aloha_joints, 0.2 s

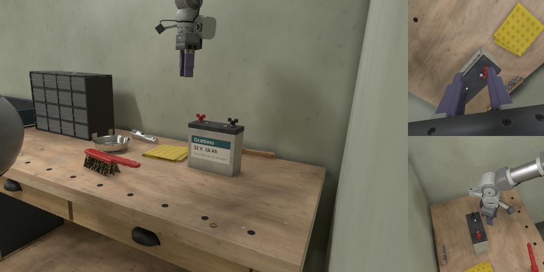R joints 15 54 -7 67 7 60 17, 618 -199 338, -1 1 -100, 64 77 0, 34. Torso joints 409. Camera -187 -679 375, 86 43 -26, 46 -89 4
[0.264, 0.938, -0.120, 1.171, 0.115, 1.052, 0.304, 0.37, 0.409]

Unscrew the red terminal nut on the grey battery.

[0.262, 1.125, -0.161, 0.922, 0.167, 1.100, 0.507, 0.37, 0.409]
